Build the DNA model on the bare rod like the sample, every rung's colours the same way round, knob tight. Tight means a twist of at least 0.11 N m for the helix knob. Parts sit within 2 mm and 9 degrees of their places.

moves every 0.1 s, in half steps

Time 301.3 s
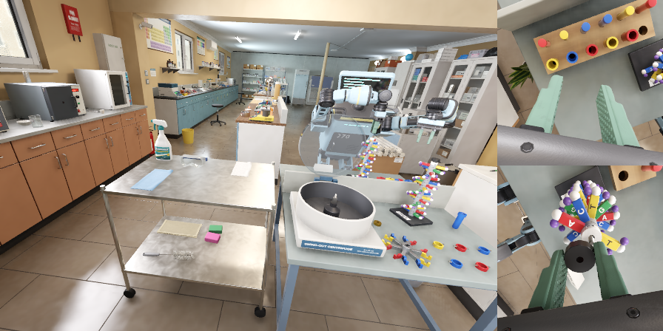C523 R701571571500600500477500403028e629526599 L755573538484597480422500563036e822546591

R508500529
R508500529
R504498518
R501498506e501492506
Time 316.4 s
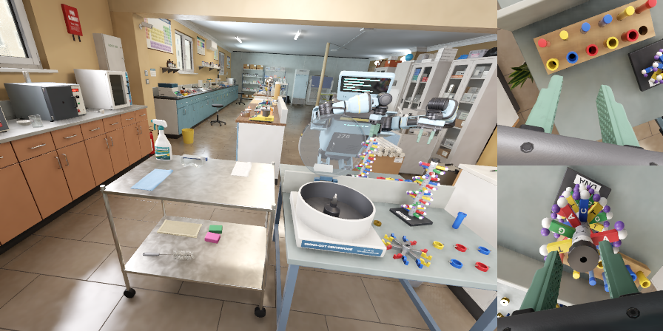C523 R700575566500600500582500557039e630544590 L755573537484597480422501563036e822547591

hold
hold
hold
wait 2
R500500498500544500500e492458517
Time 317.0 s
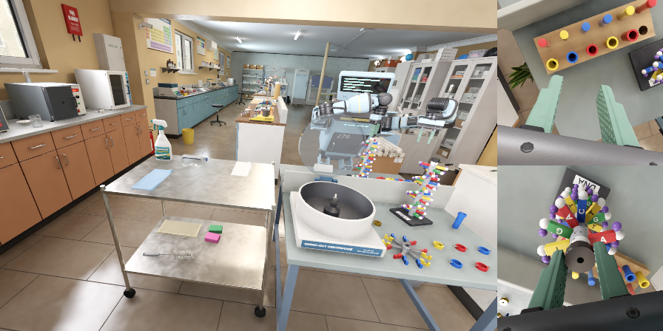C523 R700575567500600500582500557029e630544590 L755573538484597480422500563036e822547591

R500500498500588500500e490434528
R498500498500606500500
R495498497500602500500
R495498497502578500500e497480510
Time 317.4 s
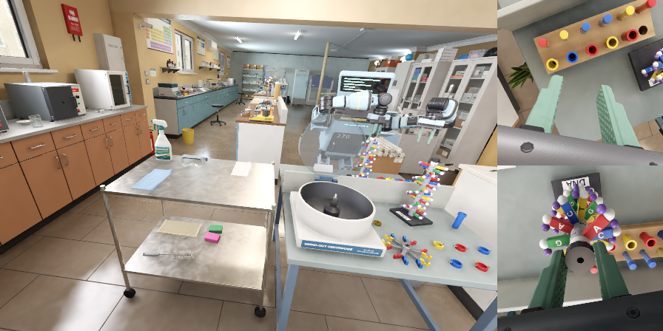C523 R700575567500600500600500493029e629535594 L755573538484597480422500563036e822547591

R496498499502552500500
R498500498500540500500
R498498498500538500500
R497498496500536502500
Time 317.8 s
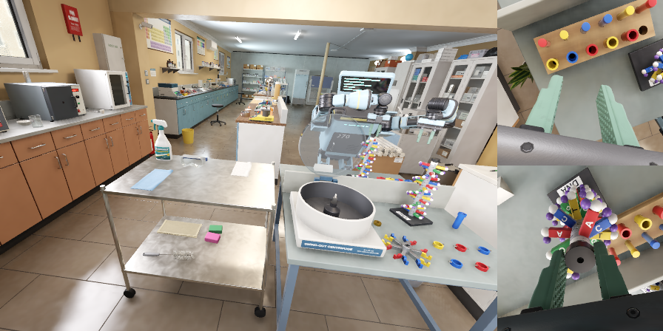C523 R700575567501600500592500461029e629532595 L755573538484597480422500563036e822547591

R497498496500540502500
R498498498500566500500
R496498499500592500500
R496498499500602502500
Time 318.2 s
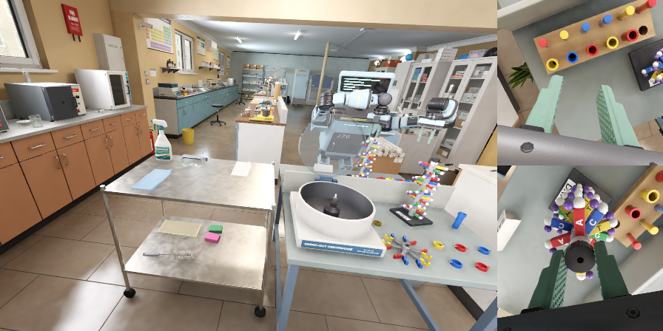C523 R700576567501600500566500425029e629530597 L755573538484597480422500563036e822547591

R496498499502602502500
R498498498502580502500
R496498499502554500500
R496498499500540500500
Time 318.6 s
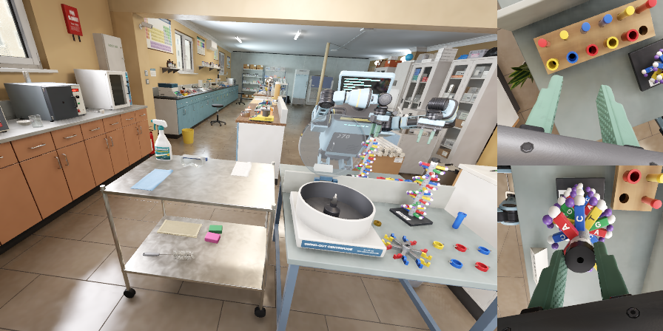C523 R700576567501600500518500402029e629527598 L755573537484597480422500563036e822547591

R496498499500536502500
R498498498500536502500
R498498500500542502500
R498498500502566500500e506478513
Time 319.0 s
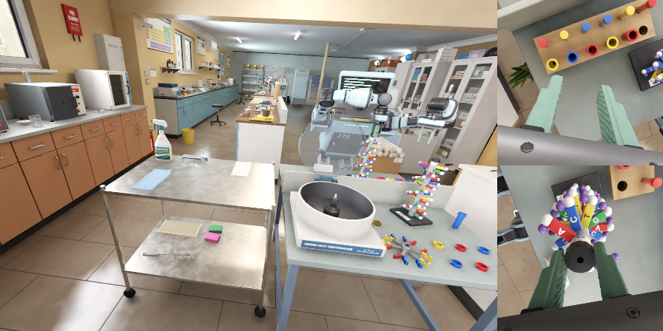C523 R700576566500600500487500401029e629525599 L755573537484597480422500563036e822547591

R498498500502590500500
R496498501502602502500e503490506
R496498501502602502500e500500500
R496498501502580500500
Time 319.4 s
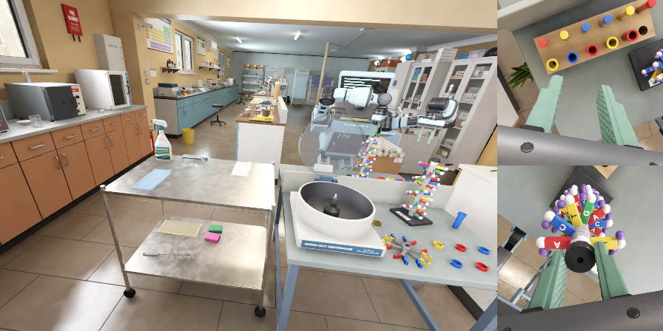C523 R700576566500600499427500431028e630522601 L755573537484597480422500563036e822546591

R498498500502554500500
R498498500502540500500e498504498
R498498500502536500500e495516491
R496498501502536500500
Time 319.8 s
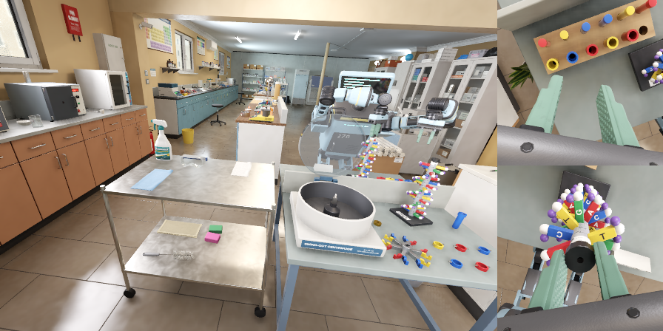C523 R700576566500600499409500459028e630523601 L755573537484597480422500563036e822547591

R498498502502538500500
R498498502502560500500e501494504
R498498502502584500500e498498502
R498498502502576500500
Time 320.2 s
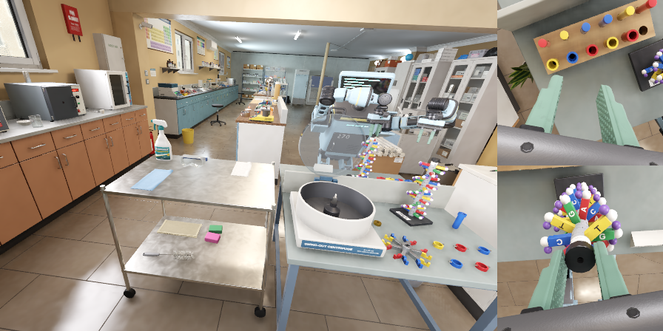C523 R700576566500600500400500493028e630522601 L755573537484597480422500563036e822547591

R498498502502552498500
R498498502502538498500e498500500
R498498502502536500500e495510495
R500498500502536500500
